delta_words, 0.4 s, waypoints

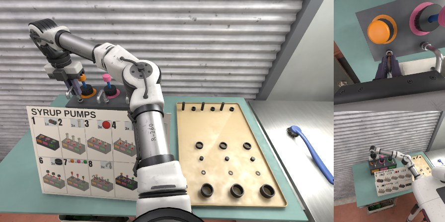R -368 377 508, 0 100 0, 100 0 -2, 11. Base. Camera 565, 0 69 72, 100 0 0

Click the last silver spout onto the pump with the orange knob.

R down 11 cw 1 tipleft 2 close 11 B500500500
